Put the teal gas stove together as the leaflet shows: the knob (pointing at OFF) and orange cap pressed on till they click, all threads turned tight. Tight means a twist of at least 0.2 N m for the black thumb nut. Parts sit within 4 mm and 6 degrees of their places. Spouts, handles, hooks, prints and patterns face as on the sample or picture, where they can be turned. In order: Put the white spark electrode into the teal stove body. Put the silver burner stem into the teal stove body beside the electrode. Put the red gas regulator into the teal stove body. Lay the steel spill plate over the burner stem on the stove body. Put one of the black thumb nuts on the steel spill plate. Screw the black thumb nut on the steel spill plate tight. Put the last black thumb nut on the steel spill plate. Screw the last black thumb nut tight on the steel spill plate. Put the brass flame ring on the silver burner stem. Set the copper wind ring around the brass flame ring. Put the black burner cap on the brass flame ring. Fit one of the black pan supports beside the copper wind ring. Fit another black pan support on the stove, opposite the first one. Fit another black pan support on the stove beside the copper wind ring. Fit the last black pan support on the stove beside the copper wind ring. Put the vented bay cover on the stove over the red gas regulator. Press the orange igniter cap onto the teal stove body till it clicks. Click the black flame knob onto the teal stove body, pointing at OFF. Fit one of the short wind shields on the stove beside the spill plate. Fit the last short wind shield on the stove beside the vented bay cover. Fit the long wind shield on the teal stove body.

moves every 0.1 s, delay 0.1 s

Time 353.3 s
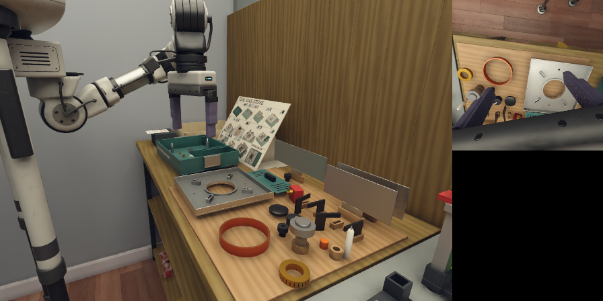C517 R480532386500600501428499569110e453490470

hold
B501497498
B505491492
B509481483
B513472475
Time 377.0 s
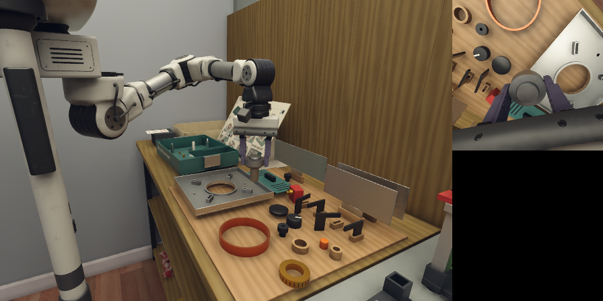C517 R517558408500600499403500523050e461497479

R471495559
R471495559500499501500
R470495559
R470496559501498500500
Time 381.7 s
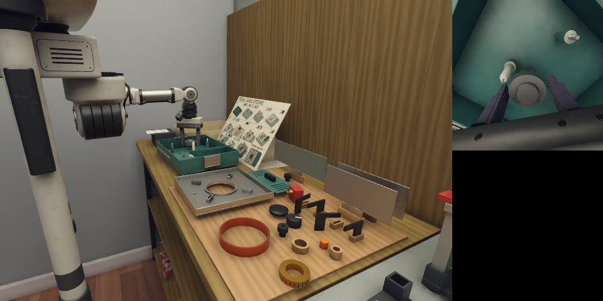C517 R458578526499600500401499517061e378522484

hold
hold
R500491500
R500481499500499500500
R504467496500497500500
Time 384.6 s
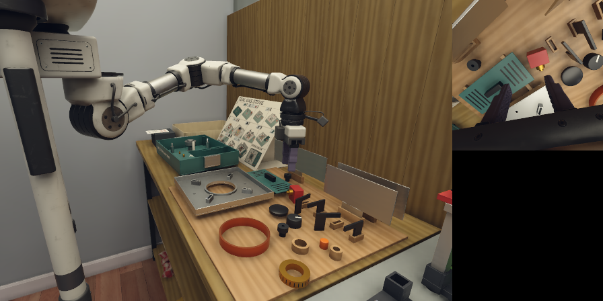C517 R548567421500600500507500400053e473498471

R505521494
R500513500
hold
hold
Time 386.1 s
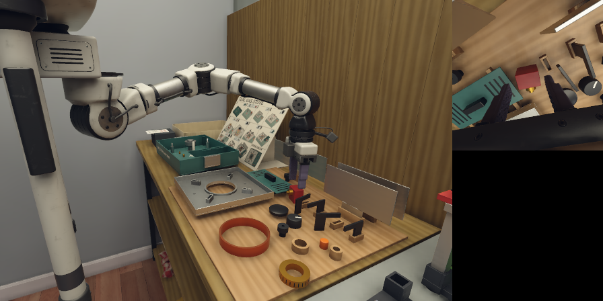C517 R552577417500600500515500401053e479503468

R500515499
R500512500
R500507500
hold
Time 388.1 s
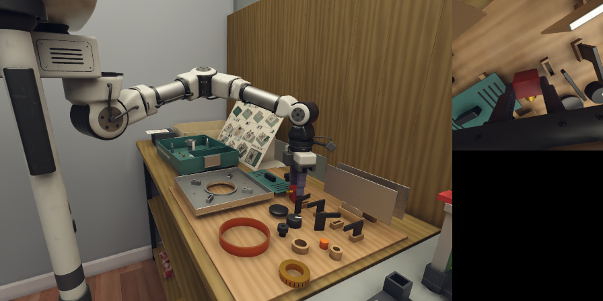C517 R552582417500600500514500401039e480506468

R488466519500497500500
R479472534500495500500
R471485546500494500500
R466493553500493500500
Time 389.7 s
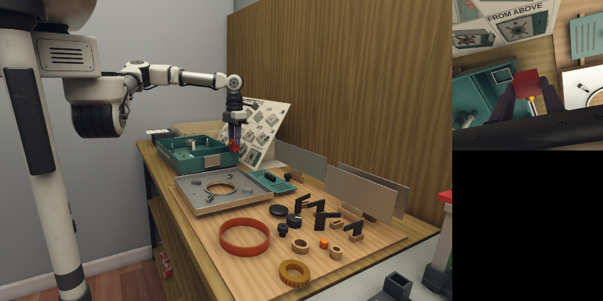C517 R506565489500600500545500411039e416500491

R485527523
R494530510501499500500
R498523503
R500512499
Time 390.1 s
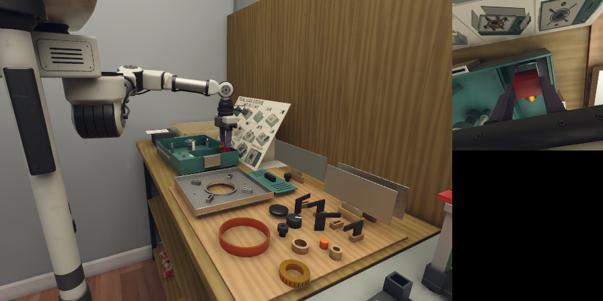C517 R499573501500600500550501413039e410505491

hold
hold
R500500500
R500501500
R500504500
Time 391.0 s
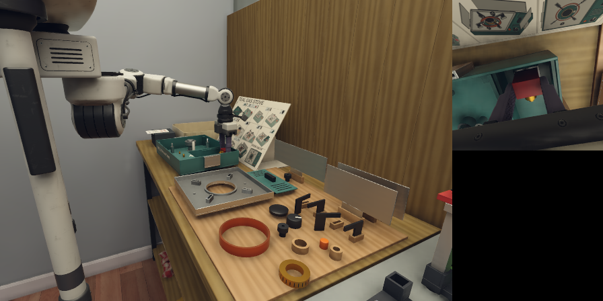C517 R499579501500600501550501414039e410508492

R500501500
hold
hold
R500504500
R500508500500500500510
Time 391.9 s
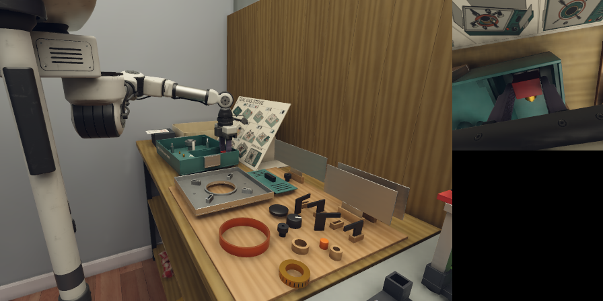C517 R499582501500600501550501414048e410509492

hold
hold
hold
R500491500
R500482499500501500500
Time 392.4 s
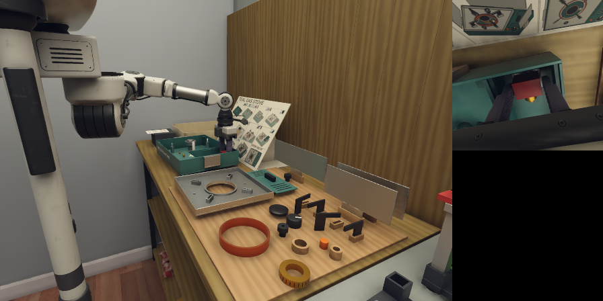C517 R499582501500600501550501414046e410509492

R499472495500504500500
R499470489500510500540
R499476478500520500540
R499486468500529500540
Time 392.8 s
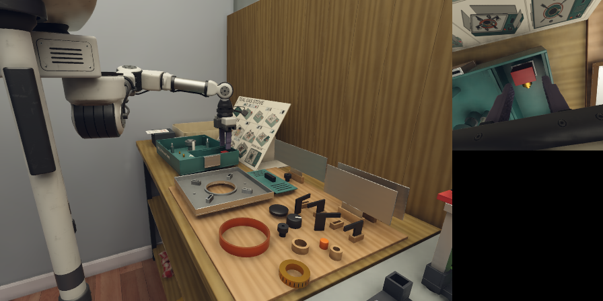C517 R499571498500600501542501409046e409504491

R499494462500534500540
R498498460500536500540
R498500459499536500538
R498500459499536500500
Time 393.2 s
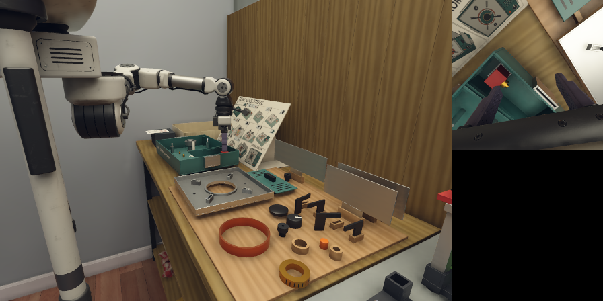C517 R498569482500600501495501400093e408503491

R499500460500537500500e506509503
R499500460500537500500e508508503
R498500459500536500500
R498500459500536501500
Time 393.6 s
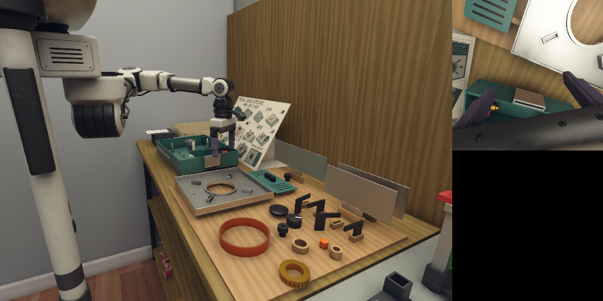C517 R497569466501600501446501416109e410506491

R498500459500536501500
R498499459499536500500
R498500460499536500500
R498500460500536500500
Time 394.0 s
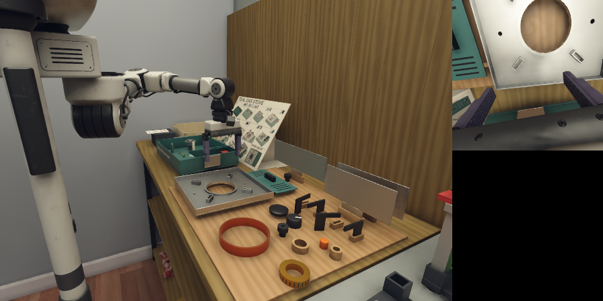C517 R496569449500600500411500453109e416507492

R498500459500536500500
R498502460500535500500
R498509467500530500500
R499516476500522500500
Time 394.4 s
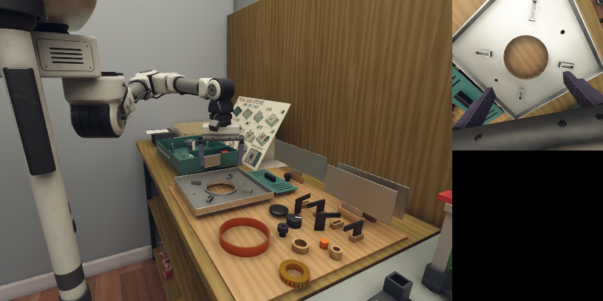C517 R495570433500600501400500502109e426508492

R499521487499512500500
R500520495
R500513499
R500505500
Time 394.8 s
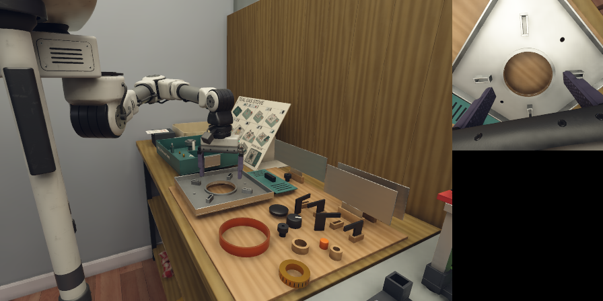C517 R495577428500600500402500517109e431512493

hold
hold
R500505501
R500510502
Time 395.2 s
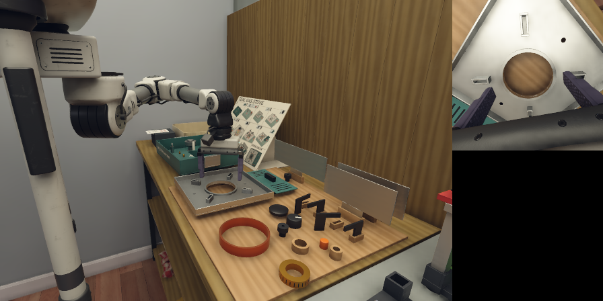C517 R495578428500600500401500517109e432513493

R500515501
R500517500
R500516500
R500513500
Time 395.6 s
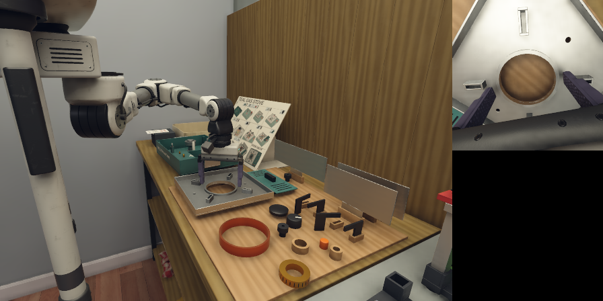C517 R495584429500600500401500517109e432516493

R499508500
hold
hold
R500501500500500500460
R500501500500500500460
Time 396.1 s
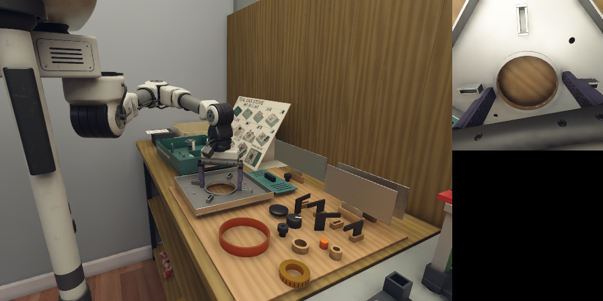C517 R495587429500600500401500517109e432517493

R500500500500500500460
hold
R500500500500500500490
R500500500500500500490
R500500500500500500490
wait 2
R500493500
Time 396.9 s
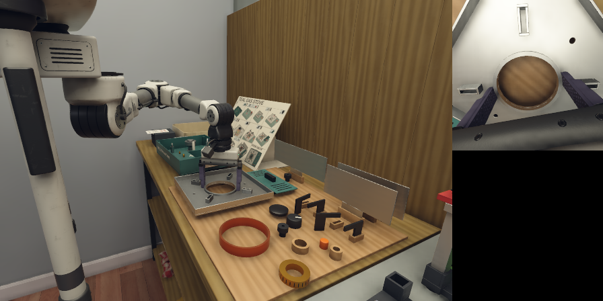C517 R495587429500600500401500517103e433517493

R500483501
R499468505e492488499
R496458511
R490462527500499500500
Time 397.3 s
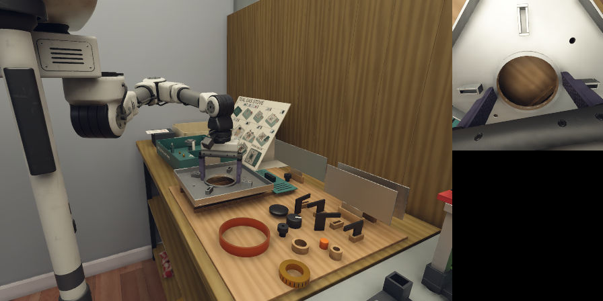C517 R495578430499600500401499517103e431514493

R484472543
R480482554500498500500
R479487557501498500500
R478490557501498500500
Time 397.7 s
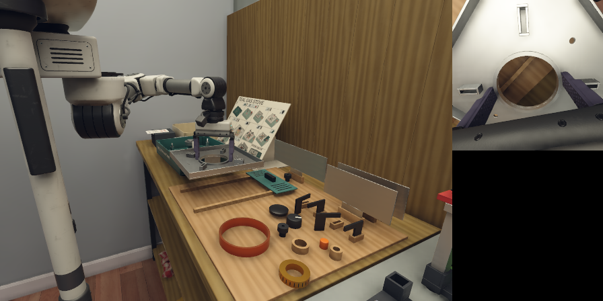C517 R488568447499600500401499516103e413511493

R478491558501498500500
R478491558
R478491558501498500500
R478491558501498500500
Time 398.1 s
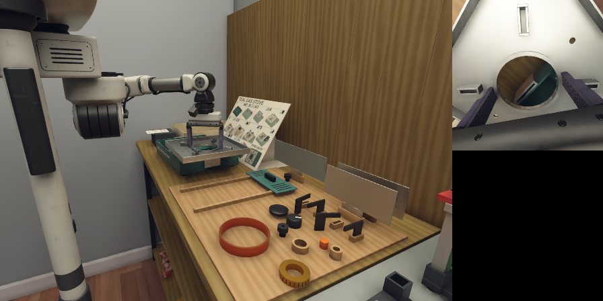C517 R479564471499600500401499514103e393513489

R478491558501498500500
R479490558500498500500
R479490557501498501500
R478491557501498501500
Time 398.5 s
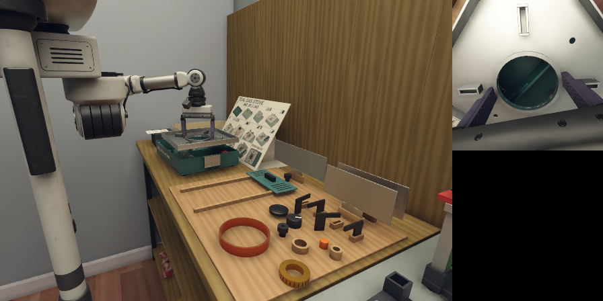C517 R470561494500600500401500512103e382515485

R478491557
R478493557501498500500
R481497553501498500500
R486511540
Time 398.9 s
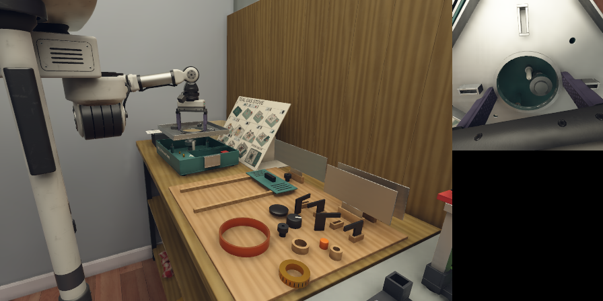C517 R461558517499600500400499509103e379514484

R492524524
R497528510
R500522503
R501511500
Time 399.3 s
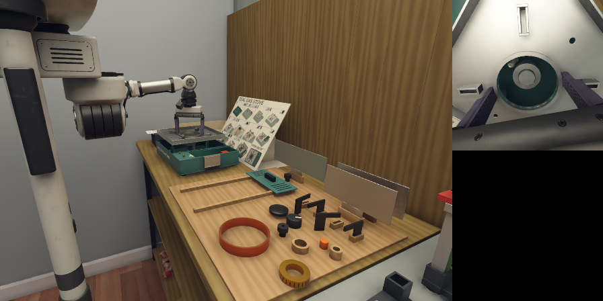C517 R458567526499600501400499509103e379518484

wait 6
R500498499
hold
hold
hold
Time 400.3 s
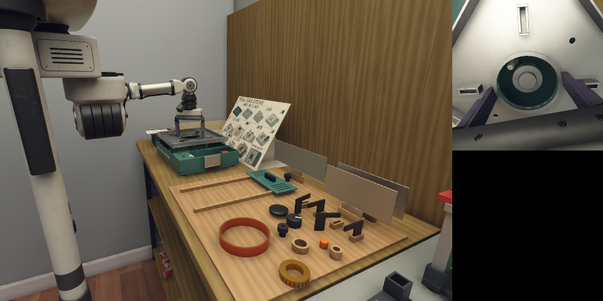C517 R458569526499600501400499509103e379520484

R500504500
R500508499
R500511499
R500508500500500499500
R500505500
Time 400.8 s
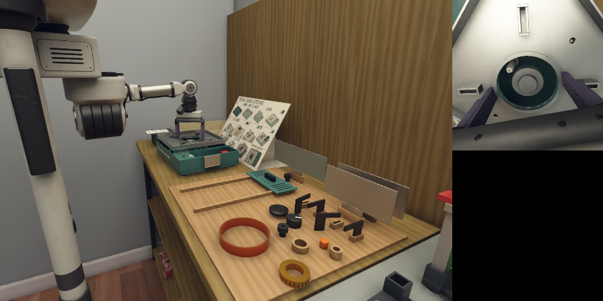C517 R458572526499600501400499509103e378521484

hold
hold
hold
R500501500
R500504500
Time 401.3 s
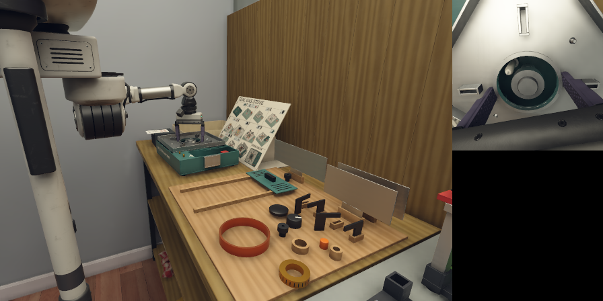C517 R458573526500600501400500509103e378522484

R500506500
R500507500500500500510
hold
hold
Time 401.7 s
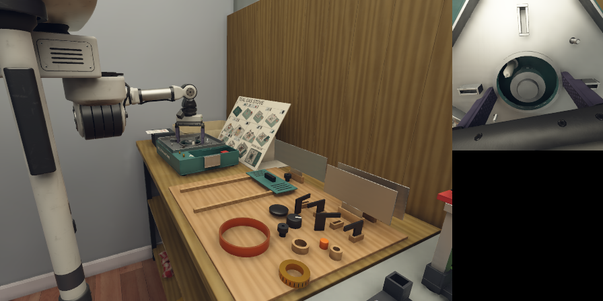C517 R458576526500600501400500509103e378524484

hold
hold
hold
R499493500
R500485498500499500500
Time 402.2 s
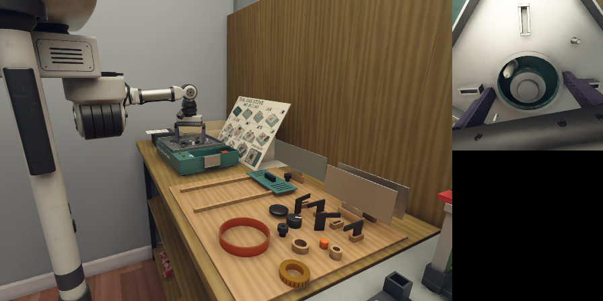C517 R458576526500600501400500509110e378523484

R506477487500496500500
R513476474500492500460
R521484460500487500460e505493502
R526495449499484500460
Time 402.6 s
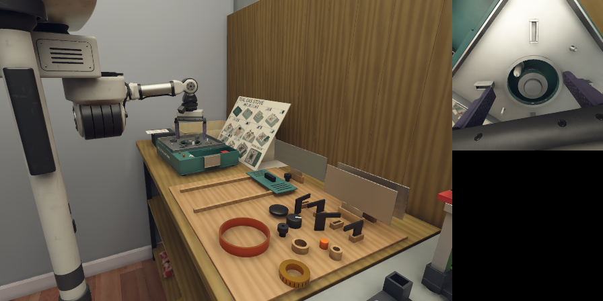C517 R460568521499600501400499503110e378519484

R528501443499483500500
R528502443499482500460
R528501443499482500460
R529502443499482499468
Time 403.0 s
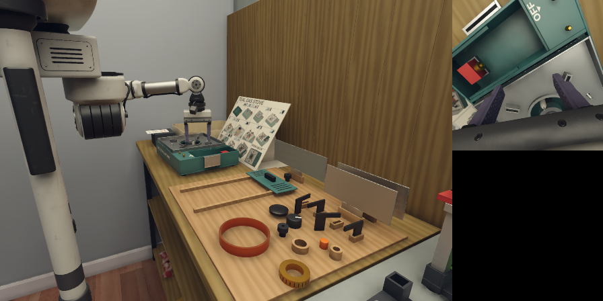C517 R471567499499600501402499480071e382518486

R529502443499482499500
R528502443499482500500
R528501443499482500500
R528501443499482500500
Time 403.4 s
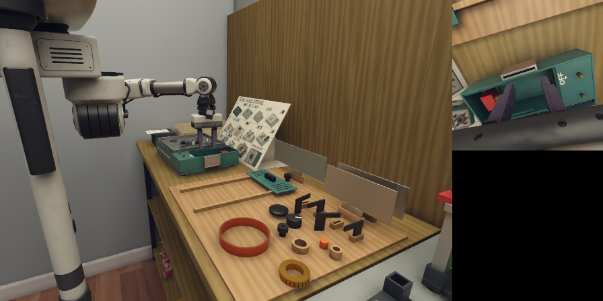C517 R483568476499600501410500456039e394515490

R528502443499482500500
R528502443500482500500
R528502443499482500500
R528502443499482500500
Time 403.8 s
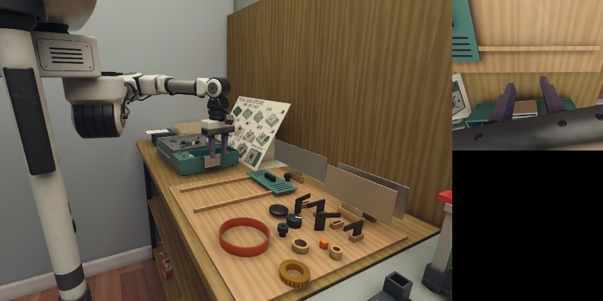C517 R494569453499600501424500435039e413510493

R528502443499482500500
R528502443500482500500
R528502443500482500500
R527502444499482500500
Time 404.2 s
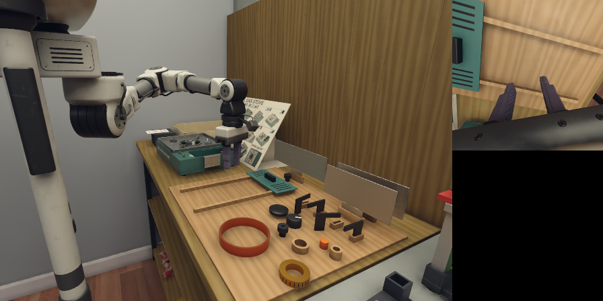C517 R505570430499600500443500418039e439505490

R527502444499482499500e559495474
R528502444500481499500e558497470
R528502443500482500500
R528502443499482500500
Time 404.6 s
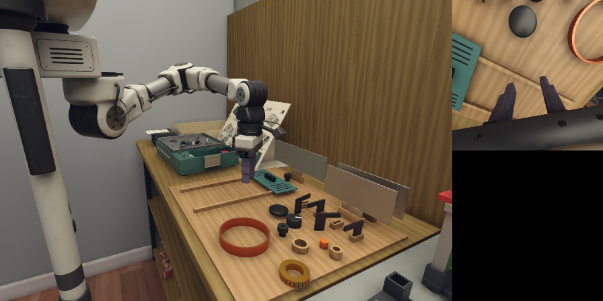C517 R517571407500600500465500406039e464502479

R528502443499482500500
R527503446500483500500
R522511454500486500500
R517519465500489499500
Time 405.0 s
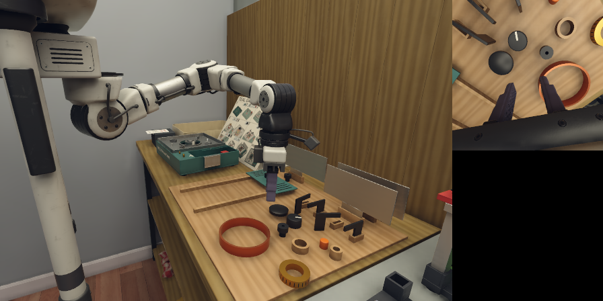C517 R528572384499600500490500401039e485501462

R509523481500493499500
R503520493
R500513500
hold
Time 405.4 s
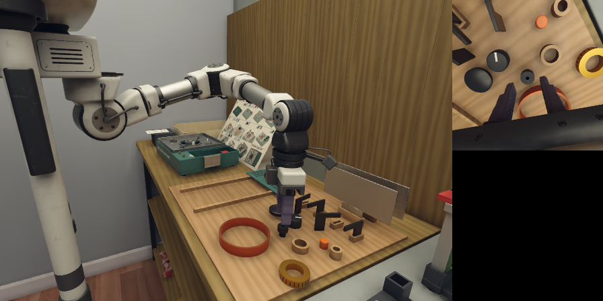C517 R533580374500600500501500400039e493504453

hold
hold
R501506500
R501512500500501500500
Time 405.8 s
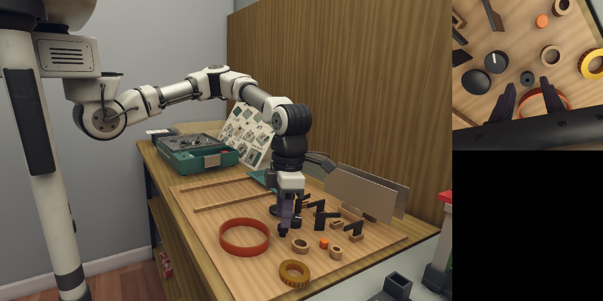C517 R532581374500600500501500400039e493505453

R501516500
R501514500
R500509500
hold
